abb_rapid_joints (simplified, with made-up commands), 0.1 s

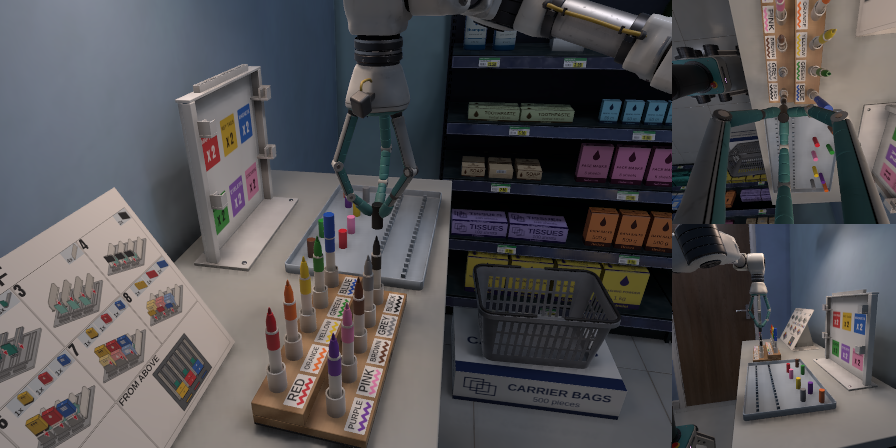R joints 114 31 -90 110 107 -94 115, 550 -43 184, 0 0 -100, 82 -57 0, 10, tips 0 -13 198, 9 6 198, -10 6 198. Torso joints 257. Base. Camera 450 578 487, 22 -86 -46, -97 -24 -3
MoveAbsJ [114.2,30.6,-89.8,110.1,106.8,-93.6,114.5], v10, fine, tool0;
g_MoveTo 10.5;
Set_thumb [0.0,-12.7,197.5];
Set_index [9.4,5.9,197.6];
Set_middle [-9.5,5.8,197.8];
Set_torso [257.2];
Set_base [0.0,0.0,0.0];

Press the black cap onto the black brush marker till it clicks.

MoveAbsJ [114.9,30.7,-90.1,110.3,107.3,-93.4,114.6], v40, fine, tool0;
g_MoveTo 11.7;
Set_thumb [0.0,5.3,190.6];
Set_index [-11.8,-8.9,187.5];
Set_middle [12.8,-9.1,186.7];
Set_torso [253.1];
